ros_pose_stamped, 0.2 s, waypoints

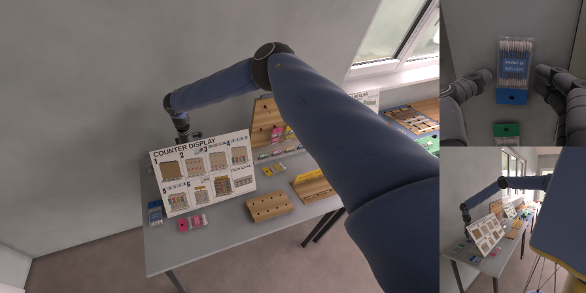R 858 95 803, 1 -5 -100, -98 -19 1, 68, tips 0 -46 177, 15 45 178, -15 45 178. Base. Camera 140 -8 1594, 71 -5 -71, -8 -100 0
pose: {position: {x: 0.8585, y: 0.0948, z: 0.8031}, orientation: {x: 0.772, y: -0.635, z: 0.019, w: 0.019}}
gripper: {position: 0.0682}
thumb: {thumb_x: 0.0000, thumb_y: -0.0459, thumb_z: 0.1766}
index: {index_x: 0.0152, index_y: 0.0448, index_z: 0.1783}
middle: {middle_x: -0.0152, middle_y: 0.0449, middle_z: 0.1782}
base: {forward: 0.0000, left: 0.0000, turn_left: 0.000}

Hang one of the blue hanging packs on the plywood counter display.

pose: {position: {x: 0.8582, y: 0.0947, z: 0.8019}, orientation: {x: 0.772, y: -0.635, z: 0.020, w: 0.018}}
gripper: {position: 0.0630}
thumb: {thumb_x: 0.0000, thumb_y: -0.0409, thumb_z: 0.1766}
index: {index_x: 0.0152, index_y: 0.0397, index_z: 0.1784}
middle: {middle_x: -0.0152, middle_y: 0.0399, middle_z: 0.1782}
base: {forward: 0.0000, left: -0.0001, turn_left: 0.000}
